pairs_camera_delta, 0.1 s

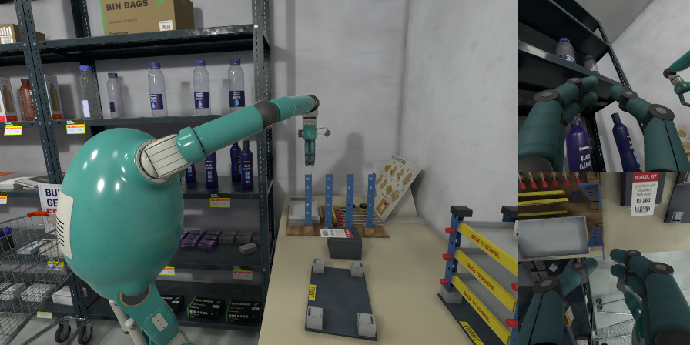R 210 -44 1188, 3 99 17, -15 17 -97, 16, tips 0 -17 145, 12 16 147, -12 16 147. L -398 -57 1359, 51 -86 -3, 63 40 -66, 15, tips 0 17 145, 12 -15 146, -12 -15 146. Base. Camera 539, -3 -98 -21

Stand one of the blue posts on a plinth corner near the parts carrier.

R: position x=-4 y=+15 z=+2 rotation rx=+0.0 ry=-0.5 rz=-0.1 grip=+1 thumb thumb_x=+0 thumb_y=+0 thumb_z=+0 index index_x=+0 index_y=+0 index_z=+0 middle middle_x=+0 middle_y=+0 middle_z=+0 | L: position x=+0 y=+0 z=+0 grip=+1 thumb thumb_x=+0 thumb_y=+0 thumb_z=+0 index index_x=+0 index_y=+0 index_z=+0 middle middle_x=+0 middle_y=+0 middle_z=+0 | base forward=+0 left=+0 turn_left=+0.0
